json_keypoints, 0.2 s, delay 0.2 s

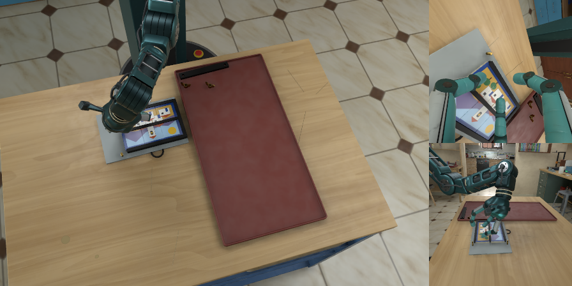R 345 -352 61, -47 31 -83, -11 91 40, 51, tips 0 -36 153, 28 16 152, -29 17 153. Base. Camera 907 -517 1028, -32 29 -90, 58 81 5
{"arm": {"points": [402.2, -388.4, 159.7, 349.5, -384.1, 46.2, 341.4, -319.2, 74.9], "thumb": [0.0, -35.6, 152.9], "index": [28.4, 16.4, 152.3], "middle": [-29.1, 16.8, 152.6]}, "base": [0.0, 0.0, 0.000]}

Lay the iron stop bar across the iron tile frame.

{"arm": {"points": [401.5, -386.5, 183.5, 379.4, -378.5, 62.5, 388.9, -324.8, 77.5], "thumb": [0.0, -33.9, 151.9], "index": [20.7, 11.9, 151.4], "middle": [-20.3, 12.0, 151.7]}}
